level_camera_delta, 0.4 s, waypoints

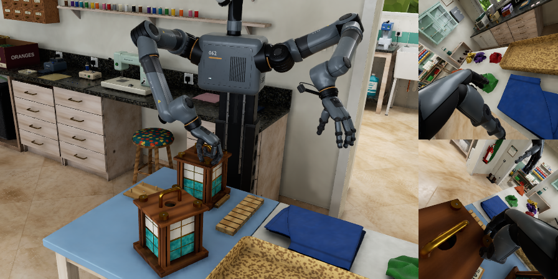R 17 622 1359, -3 100 1, 97 3 -24, 30, tips 16 24 123, 26 69 124, 6 70 124, -13 40 65. L 430 484 1265, 0 100 1, -43 -1 90, 96, tips 17 13 122, 29 -106 123, 6 -107 125, -18 -107 121. Base. Camera 824, 1 37 93, 100 -3 0

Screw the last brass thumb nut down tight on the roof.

R501500499501400499500t501500500i500500500m500500500r500500501 L501500500t500500500 B500500500
